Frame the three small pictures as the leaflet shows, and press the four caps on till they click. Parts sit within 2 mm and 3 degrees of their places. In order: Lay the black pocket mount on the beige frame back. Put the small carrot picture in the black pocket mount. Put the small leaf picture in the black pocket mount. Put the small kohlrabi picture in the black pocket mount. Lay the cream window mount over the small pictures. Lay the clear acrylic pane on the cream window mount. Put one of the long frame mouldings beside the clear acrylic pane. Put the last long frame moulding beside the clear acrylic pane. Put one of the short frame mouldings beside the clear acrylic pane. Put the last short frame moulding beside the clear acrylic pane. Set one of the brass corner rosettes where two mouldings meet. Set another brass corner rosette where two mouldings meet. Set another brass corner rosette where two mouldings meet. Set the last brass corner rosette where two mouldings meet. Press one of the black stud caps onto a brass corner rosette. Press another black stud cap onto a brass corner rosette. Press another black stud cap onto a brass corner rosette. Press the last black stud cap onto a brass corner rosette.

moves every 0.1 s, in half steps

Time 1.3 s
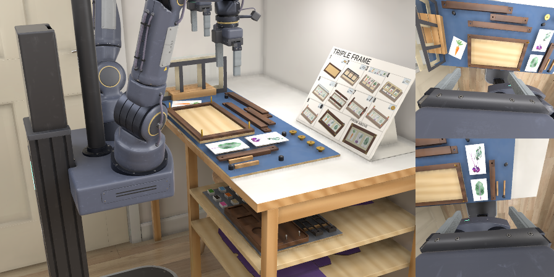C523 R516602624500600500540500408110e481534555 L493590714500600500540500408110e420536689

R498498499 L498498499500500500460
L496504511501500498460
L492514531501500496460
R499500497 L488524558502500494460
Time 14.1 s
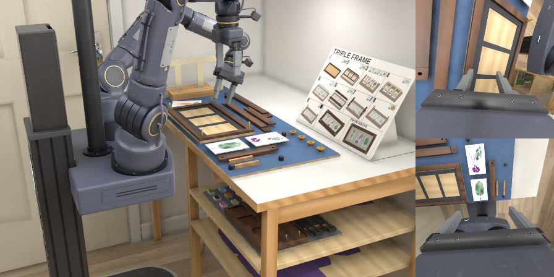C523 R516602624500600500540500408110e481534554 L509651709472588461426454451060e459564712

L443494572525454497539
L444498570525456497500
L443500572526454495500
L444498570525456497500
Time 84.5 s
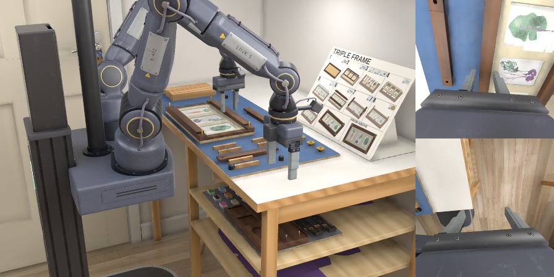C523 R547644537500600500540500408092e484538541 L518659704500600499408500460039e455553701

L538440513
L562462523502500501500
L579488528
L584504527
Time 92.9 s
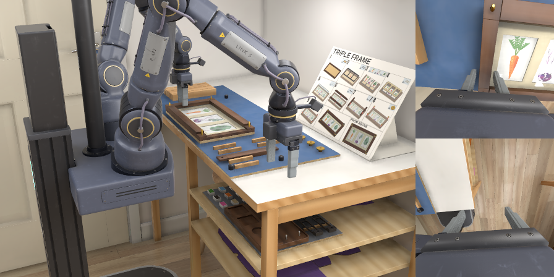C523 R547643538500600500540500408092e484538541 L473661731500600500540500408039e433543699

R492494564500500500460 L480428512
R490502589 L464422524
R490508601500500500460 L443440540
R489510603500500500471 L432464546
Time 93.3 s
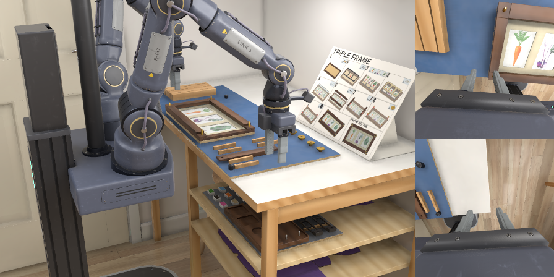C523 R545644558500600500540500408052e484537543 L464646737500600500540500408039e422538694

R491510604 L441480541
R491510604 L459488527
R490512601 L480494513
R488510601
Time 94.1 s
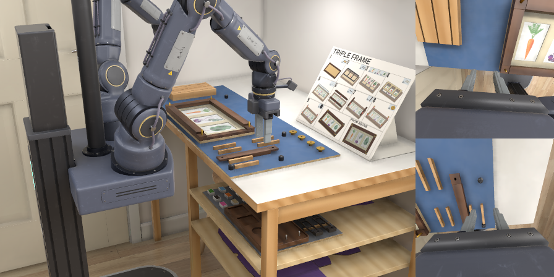C523 R541649604500600499539499408039e497540560 L457643743500600500540500408039e418538693

R490512595503500499500
R491518587
R494534562
R497548529
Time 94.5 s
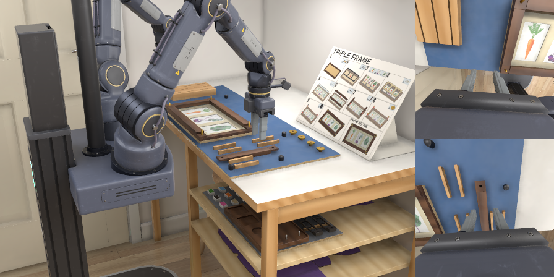C523 R539655620500600500539500408039e503543572 L457643743500600500540500408039e418538693

R498550510
R500538500
R499522497
hold
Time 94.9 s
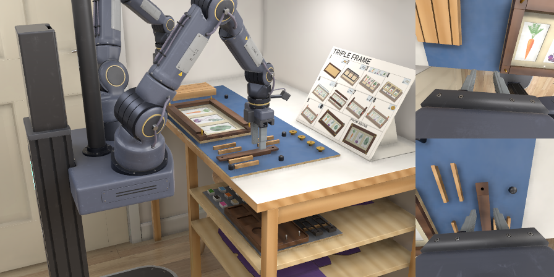C523 R539662621500600500540500408039e507547577 L457643743500600500540500408039e418538693

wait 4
L499498497
L500498496
hold
hold
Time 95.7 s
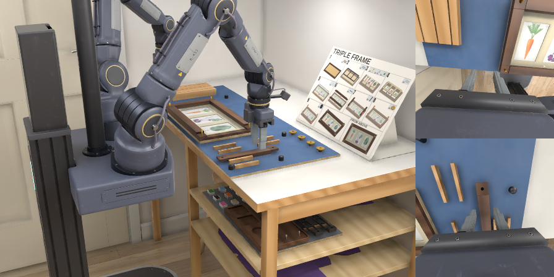C523 R539662621500600500540500408039e507547577 L457643742500600500540500408039e418538693

hold
R500512500
R502524501500498500500
R502528501
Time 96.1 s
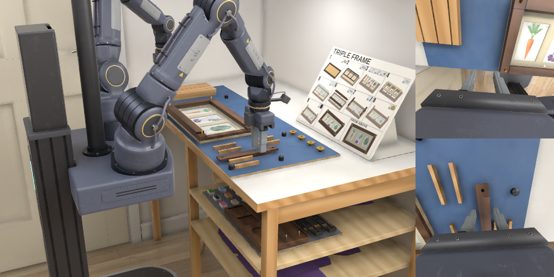C523 R540665621500600500540500408039e508548578 L457643742500600500540500408039e418538693

R500524500
R499514497
R497504497
hold
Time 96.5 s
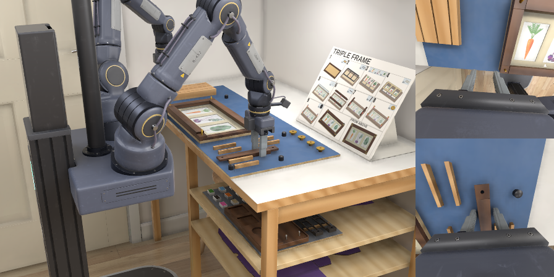C523 R540668621500600500540500408039e510550580 L457643742500600500540500408039e418538693

R498498499500500500461
hold
hold
hold
hold
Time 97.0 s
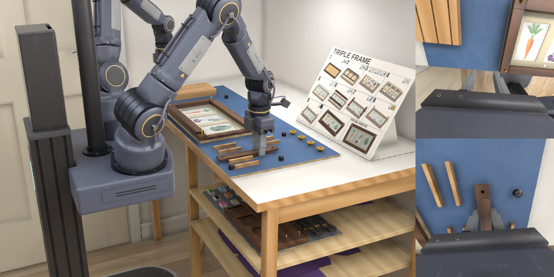C523 R540668621500600500540500408027e510549580 L457643742500600500540500408039e418538693

hold
hold
hold
R499476497
R498450499
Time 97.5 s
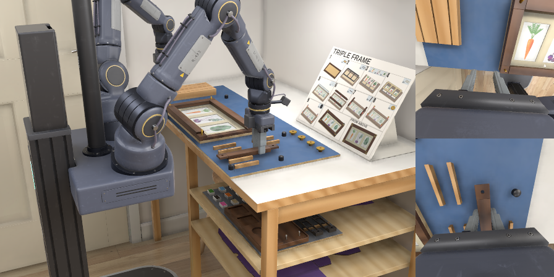C523 R540665621500600500540500408027e509549579 L457643742500600500540500408039e418538693

R496424505
R490418513
R478442545
R467478577 L498500499
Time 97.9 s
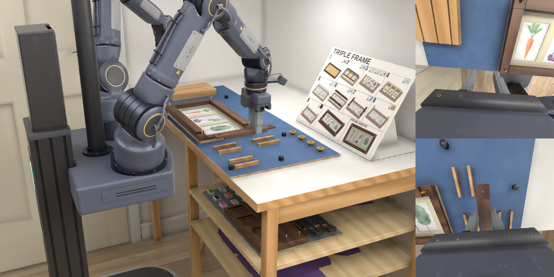C523 R536651628500600500540500408027e502543576 L457643742500600500540500408039e418538693

R460498594
R457502597
R458502595
R460502589
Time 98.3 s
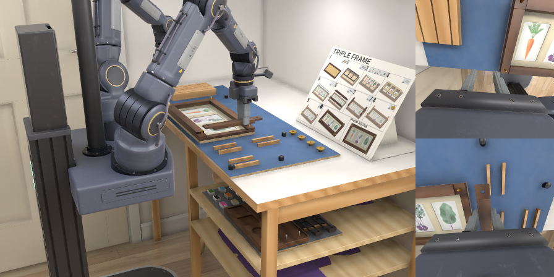C523 R528652649500600500540500408027e501546590 L457644742500600500540500408039e418538693

R464506578
R472512560
R485522533
R494526509
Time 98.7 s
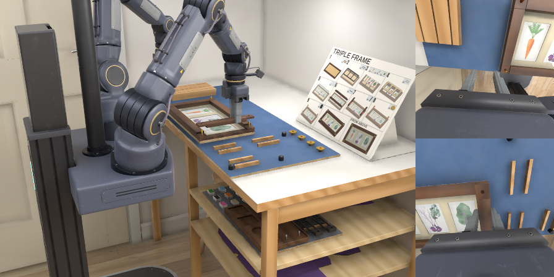C523 R523655661500600500540500408027e500550601 L457644743500600500540500408039e418538693

R499518497
hold
R501498498
hold
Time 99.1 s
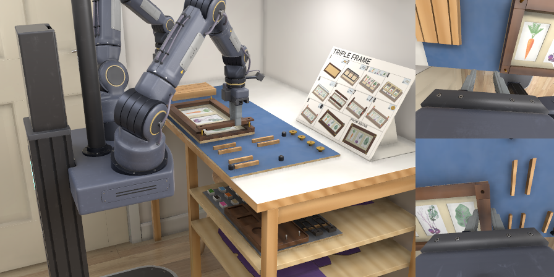C523 R523657660500600500540500408027e501551601 L457644742500600500540500408039e418538693

R499498497500502500500
hold
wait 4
R500498496
hold
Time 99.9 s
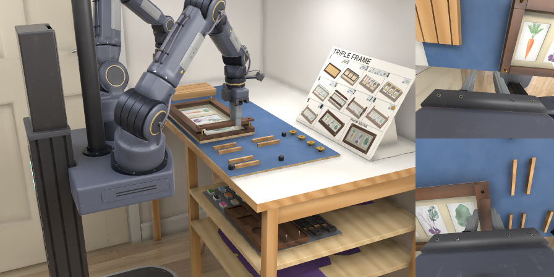C523 R523657660500600500539500408027e500551601 L457644742500600500540500408039e418538693

hold
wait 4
R500502500500498500500
R502508501
R503512499
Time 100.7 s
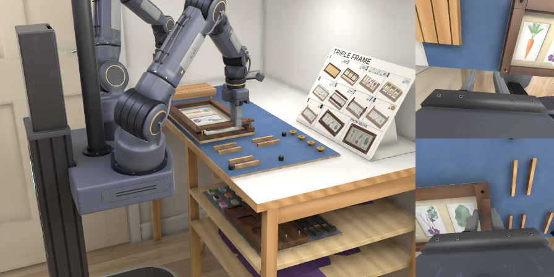C523 R523658660500600500540500408027e501552602 L457644742500600500540500408039e418538693

R501516496
R500520496
R500522496501498498500
R500514496
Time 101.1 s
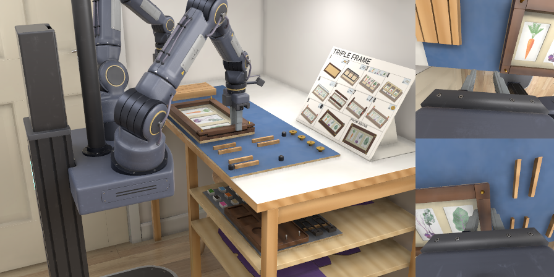C523 R523662661500600500540500408027e502554604 L457644743500600500540500408039e418538693

hold
hold
R500500496500498500512
hold
hold
